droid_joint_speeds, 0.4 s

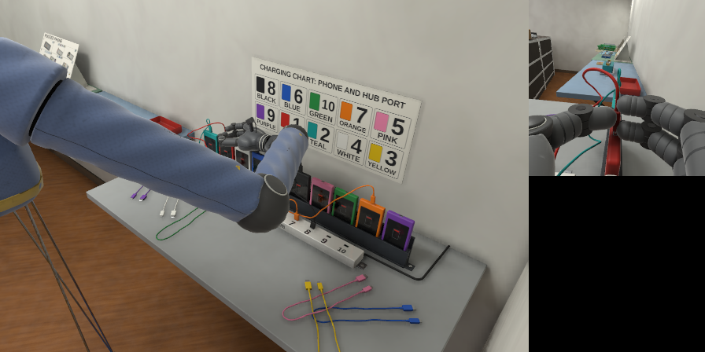R joints 49 30 -63 75 -46 41 117, 806 63 1028, -11 98 -13, 99 12 4, 0, tips 0 -12 158, 15 9 159, -15 11 160. Torso joints 912. Base. Camera 39 -950 1661, 58 61 -54, 73 -69 1

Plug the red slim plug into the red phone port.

[0.01, -0.02, -0.02, -0.04, -0.03, -0.01, 0.01, 1.00, 0.000, 0.000, 0.000, 0.000, 0.000, 0.000, 0.000, 0.000, 0.000, -0.001, 0.000, 0.000, 0.000]
